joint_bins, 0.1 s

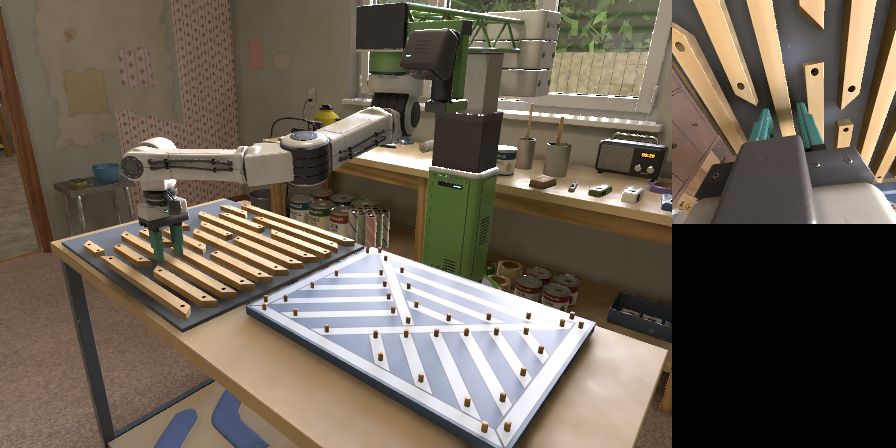R joints -13 81 87 66 -81 -89 37, 871 -235 41, 0 0 -100, -100 0 0, 37. Torso joints 350. Base. Camera 1324 698 468, -69 -63 -35, -67 74 0

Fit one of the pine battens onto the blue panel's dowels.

128 127 128 127 129 129 128 99 128 128 128 128
